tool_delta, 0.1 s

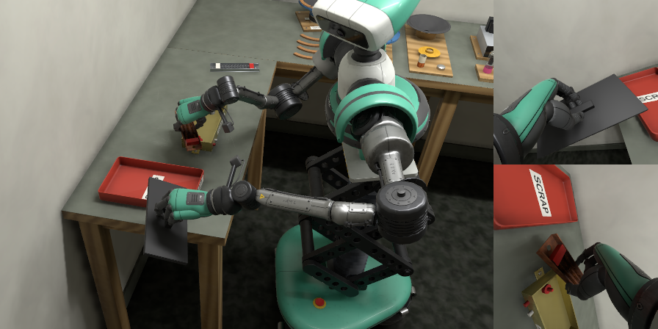R -149 962 1263, -14 86 49, -96 1 -28, 26, tips 15 19 124, 15 74 125, 6 45 63, -10 42 56, -22 41 51. L -154 908 848, -46 86 22, 89 46 9, 11, tips 16 -33 124, 24 -58 126, 6 -59 125, -10 -43 55, -22 -42 50. Base. Camera 1850, 2 66 75, 100 -3 0

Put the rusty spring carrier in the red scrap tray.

R540536477485501477485t501519496i502481496m500499500r500500500l500500500 L500500499500500500489t503482494i498510496m500507497r500500500l500500500 B500500500
